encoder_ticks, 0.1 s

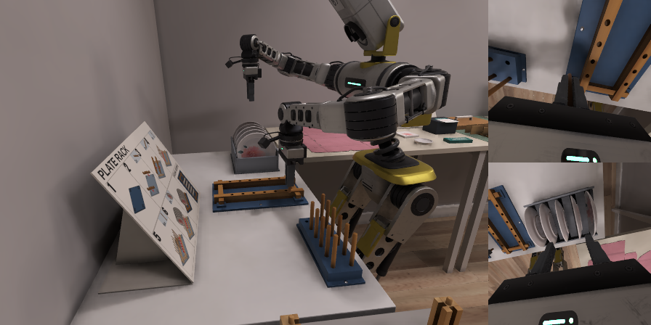R joints 109 70 -86 109 -76 109 46, 381 -330 282, 0 0 -100, -9 -100 0, 58. L joints 87 36 -99 118 -97 82 79, 355 100 83, 0 1 -100, -8 -100 -1, 8. Torso joints 398. Base. Camera 627 855 447, -16 -92 -35, -98 19 -3
3293,2842,1071,3284,1183,3285,2576,58,3035,2453,926,3395,941,2986,2945,8,398,0,0,2048

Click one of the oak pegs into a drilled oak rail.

3293,2842,1071,3284,1183,3284,2576,58,3031,2411,934,3375,943,2989,2967,0,398,0,0,2048
